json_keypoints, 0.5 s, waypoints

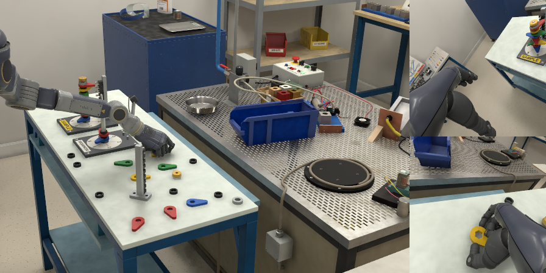R 486 -629 -3, 40 -9 -91, -22 -98 0, 21, tips 17 21 106, 17 72 108, 6 43 74, -10 40 66, -21 39 60. L 491 -50 342, 0 0 -100, -100 0 0, 96, tips 15 12 123, 21 -106 124, 4 -106 125, -13 -107 122, -28 -104 102. Base. Camera -1335 -691 886, 91 -5 -41, -5 -100 2
{"right": {"points": [438.2, -618.1, 106.5, 490.2, -608.7, -3.2, 481.2, -649.0, -3.1], "thumb": [16.7, 21.4, 106.2], "index": [17.0, 72.2, 107.7], "middle": [6.2, 43.3, 74.1], "ring": [-9.5, 39.7, 66.1], "little": [-21.0, 39.0, 59.7]}, "left": {"points": [491.4, -49.8, 461.8, 433.2, -49.8, 341.9, 549.2, -49.6, 341.7], "thumb": [15.0, 12.0, 123.1], "index": [21.1, -105.6, 124.2], "middle": [3.9, -106.2, 125.3], "ring": [-12.6, -106.9, 121.5], "little": [-28.2, -104.4, 102.2]}, "base": [0.0, 0.0, 0.000]}

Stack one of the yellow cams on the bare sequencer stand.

{"right": {"points": [438.3, -618.1, 113.0, 488.2, -617.0, 3.3, 483.0, -640.4, 3.3], "thumb": [16.9, 26.4, 105.3], "index": [18.0, 64.3, 105.7], "middle": [6.2, 43.3, 71.6], "ring": [-9.5, 40.2, 63.6], "little": [-21.0, 39.0, 57.2]}, "left": {"points": [491.6, -50.1, 461.6, 433.4, -50.1, 341.7, 549.4, -50.0, 341.6]}, "base": [0.1, 0.1, 0.000]}
